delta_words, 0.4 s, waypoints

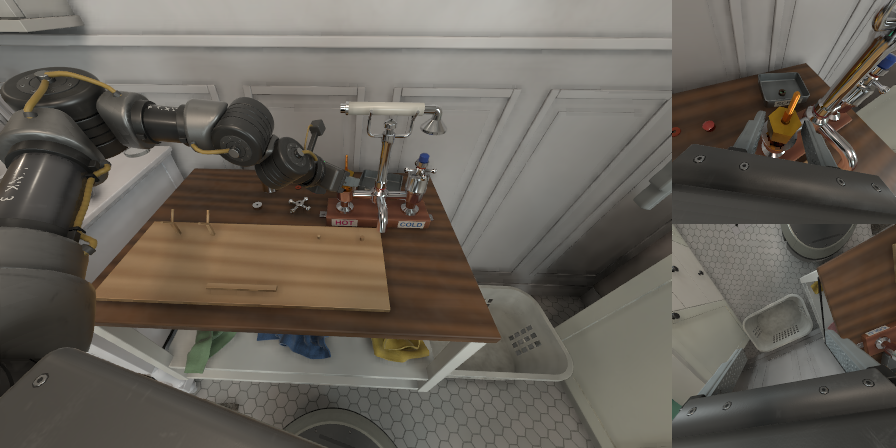R 462 188 225, 0 100 0, -96 0 28, 110. L 24 328 504, 57 54 62, 74 -1 -67, 51. Base. Head 16 44. Camera 459, 0 70 72, 100 0 0

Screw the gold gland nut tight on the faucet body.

R right 1 L right 1 up 2 tipaway 1 ccw 24 close 30 B500500500
